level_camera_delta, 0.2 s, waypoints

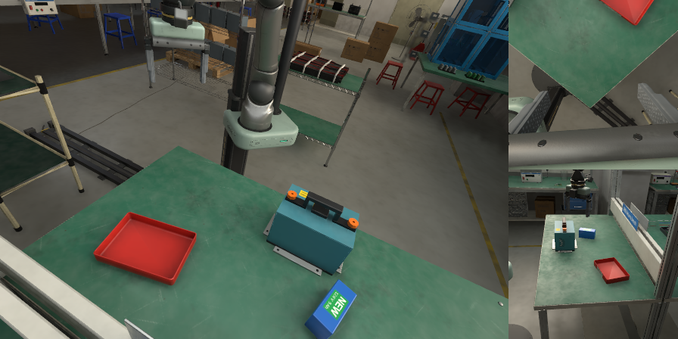R -148 242 616, 0 100 0, -92 0 -39, 110. Base. Camera 662, 11 63 77, 98 -17 0

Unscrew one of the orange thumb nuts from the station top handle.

R499501499500500500500 B508508494
